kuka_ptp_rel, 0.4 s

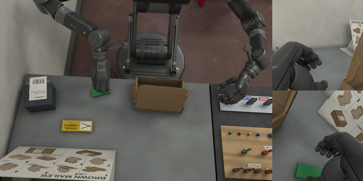R joints 83 62 -82 120 51 -69 60, 495 -236 846, 0 -1 -100, 100 7 0, 57, tips 15 11 124, 21 83 125, 4 83 125, -13 84 121, -27 84 110. L joints 27 47 -6 102 90 -47 12, 552 247 919, 20 -78 -60, -93 4 -36, 35, tips 15 -22 125, 21 -72 125, 4 -72 125, -12 -72 122, -27 -75 109. Torso joints 210. Base. Camera 1014 -108 1920, -41 1 -91, -4 100 3

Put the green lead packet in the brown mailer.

R: PTP_REL {A1 -4.10, A2 4.54, A3 -1.57, A4 -5.93, A5 6.43, A6 15.75, A7 -20.58}
R: GRIP(62.3)
R: SET_little({little_x -0.1, little_y 2.2, little_z 0.1})
L: PTP_REL {A1 0.04, A2 -0.02, A3 -0.03, A4 -0.07, A5 0.01, A6 -0.01, A7 -0.03}
L: GRIP(35.3)
